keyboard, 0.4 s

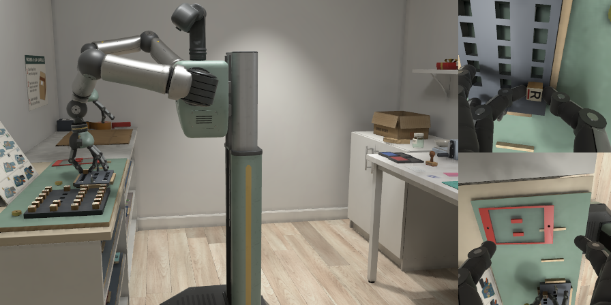R -630 252 2111, 1 100 1, 99 -1 17, 100, tips 0 -59 145, 23 101 130, 0 58 147, -23 102 129. L -559 402 1782, 8 100 0, -98 8 -15, 17, tips 0 18 145, 23 -78 145, 0 -17 146, -23 -78 145. Base. Camera 454, 0 19 98, 100 0 0

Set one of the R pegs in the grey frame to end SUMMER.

L> d6 r30 s12 z6 thumb 0 5 0 middle 0 -4 0
